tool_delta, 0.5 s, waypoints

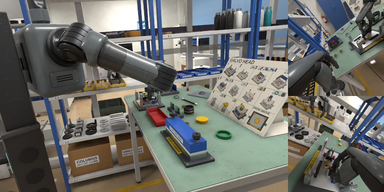R 13 314 1074, -16 99 0, -2 0 100, 9, tips 17 29 123, 25 64 125, 6 45 64, -14 43 57. L -231 245 1281, 1 100 -1, -95 0 -31, 23, tips 17 -19 124, 26 -73 125, 6 -43 75, -13 -40 67. Base. Camera 377, -2 28 96, 100 8 0

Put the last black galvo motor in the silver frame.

R500500506500500500491t505528490i498472488m500499501r500499500 L501500499500500500501t500500500i500500500r500500499 B500500500
